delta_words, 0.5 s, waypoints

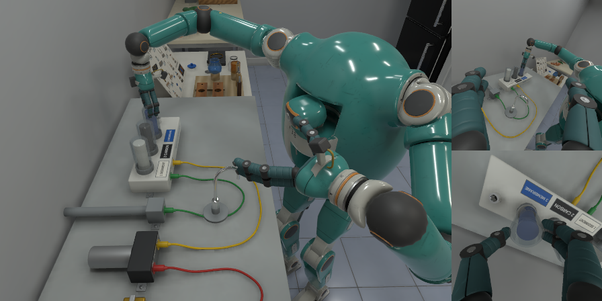R -284 577 963, -1 100 0, 52 0 -85, 49, tips 0 -34 145, 12 31 146, -12 32 146. L 79 348 451, -60 7 79, 76 -25 60, 126, tips 0 75 145, 12 -74 147, -12 -74 147. Base. Camera 1554, -1 63 78, 100 2 0

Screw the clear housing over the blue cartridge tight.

R right 1 up 1 cw 67 close 15t500515497i500491498m500490498 L down 1 tipaway 0 B500500500
